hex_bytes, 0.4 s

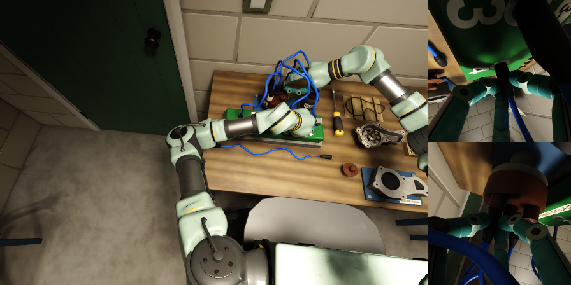R 257 662 496, -74 66 14, -29 -12 -95, 5, tips 0 -21 143, 5 2 147, -3 4 146. L 342 698 352, 70 66 25, -41 9 91, 7, tips 0 21 143, -1 -5 145, -9 -2 148. Base. Camera 796, -1 93 38, 100 1 0

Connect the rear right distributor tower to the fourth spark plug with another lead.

7CF8057D5800800800A218008008008008008008008008007F67FA7F08008008009EE800800800800800800800800800800800800
